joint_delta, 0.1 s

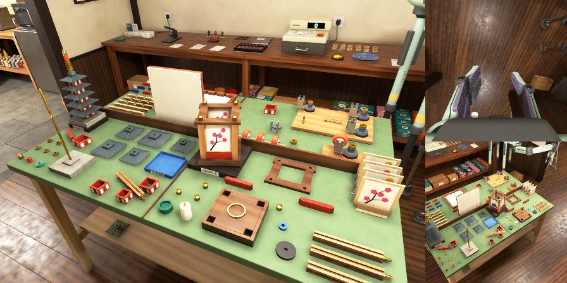R joints 47 109 -84 93 109 -95 147, 748 14 110, 0 0 -100, -99 16 0, 62. Torso joints 595. Base. Camera 1264 -1123 642, -83 -3 -56, 0 100 -5

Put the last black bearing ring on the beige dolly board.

R500499499499500500499500 B529516468
